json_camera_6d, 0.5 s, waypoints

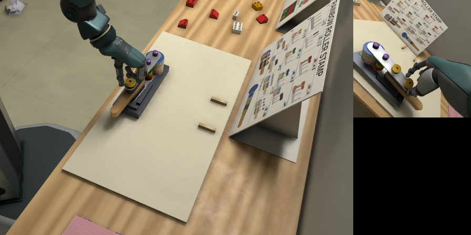R -123 -99 910, -10 62 78, 96 27 -9, 11, tips 2 28 125, 28 65 126, 7 45 70. Base. Camera 763, 10 -62 -78
{"arm": {"position": [-0.123, -0.099, 0.910], "rotation": [0.267, -0.736, 0.622, 0.959, 0.268, -0.093], "gripper": 0.011, "thumb": [0.002, 0.028, 0.125], "index": [0.028, 0.065, 0.126], "middle": [0.007, 0.045, 0.070]}, "base": [0.000, 0.000, 0.000]}

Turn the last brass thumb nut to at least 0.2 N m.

{"arm": {"position": [-0.123, -0.099, 0.909], "rotation": [0.266, -0.737, 0.621, 0.958, 0.272, -0.088], "gripper": 0.000, "thumb": [0.010, 0.042, 0.125], "index": [0.024, 0.050, 0.123], "middle": [0.007, 0.045, 0.070]}, "base": [0.001, 0.000, 0.000]}
